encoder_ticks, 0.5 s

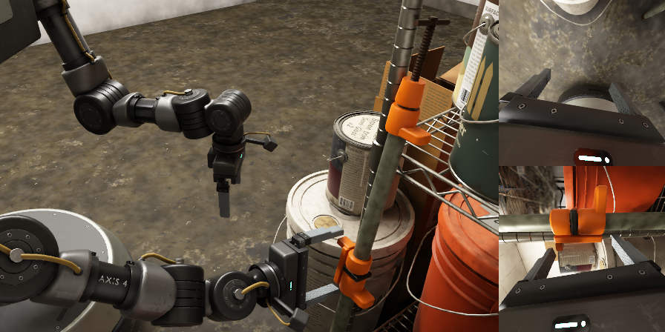R joints 42 9 -70 41 12 18 126, 726 -41 484, 76 63 -15, 4 -28 -96, 106. L joints 16 -4 -12 89 -1 -105 13, 501 165 438, 0 0 -100, 0 -100 0, 110. Torso joints 464. Camera 678 -614 1085, -14 80 -58, 98 17 0
2521,2151,1246,2510,2186,2248,3476,106,2226,2008,1915,3064,2039,850,2196,110,464

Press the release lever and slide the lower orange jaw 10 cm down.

2476,2308,1191,2772,2239,2139,3496,106,2226,2008,1916,3063,2039,850,2196,110,464
